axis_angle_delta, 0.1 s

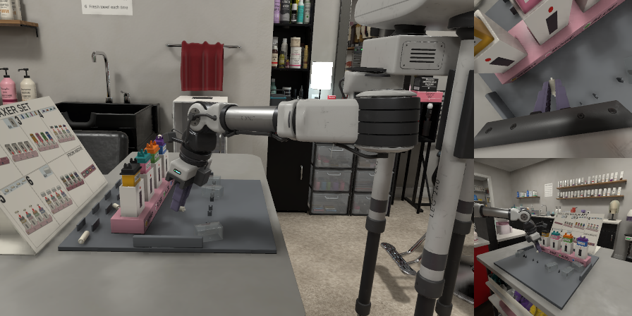R 697 77 50, 31 -15 -94, -43 -90 0, 11. Base. Camera 589 871 379, -3 -96 -26, -100 3 2

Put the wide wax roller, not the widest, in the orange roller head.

position: 1.8 -3.1 4.7; rotation: 0.00 0.00 -1.00 13.5; gripper: 0.0
base: 0.0 0.0 0.0
